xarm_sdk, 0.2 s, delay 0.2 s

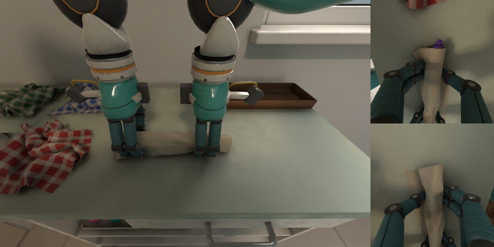R 390 -39 817, -1 0 -100, -100 1 1, 20, tips 0 -18 144, 12 19 145, -12 19 146. L 389 102 819, -2 1 -100, 100 -1 -2, 22, tips 0 19 144, 12 -20 146, -12 -21 146. Base. Head 0 42. Camera 192 0 1049, 74 0 -67, 0 -100 0
right.set_servo_cartesian([390.2, -38.7, 817.2, 179.5, -0.1, -90.6])
right.set_gripper_position(132)
right.move_thumb(0.0, -17.8, 144.2)
right.move_index(11.5, 19.1, 145.3)
right.move_middle(-11.5, 18.6, 145.9)
left.set_servo_cartesian([389.3, 101.9, 818.8, -178.7, -0.4, 89.5])
left.set_gripper_position(150)
left.move_thumb(0.0, 18.9, 144.1)
left.move_index(11.5, -20.1, 145.8)
left.move_middle(-11.5, -20.8, 146.2)
base.move(0.0, 0.0, 0.0)
head.move(-0.1, 42.0)

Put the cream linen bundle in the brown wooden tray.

right.set_servo_cartesian([390.5, -38.7, 819.1, 179.5, -0.1, -90.6])
right.set_gripper_position(19)
right.move_thumb(0.0, -14.8, 144.2)
right.move_index(11.5, 16.5, 145.4)
right.move_middle(-11.5, 16.2, 145.4)
left.set_servo_cartesian([389.1, 102.0, 819.0, -178.6, -0.4, 89.5])
left.set_gripper_position(49)
left.move_thumb(0.0, 16.5, 143.6)
left.move_index(11.5, -17.1, 145.8)
left.move_middle(-11.5, -18.0, 145.8)
base.move(-0.1, 0.0, 0.0)
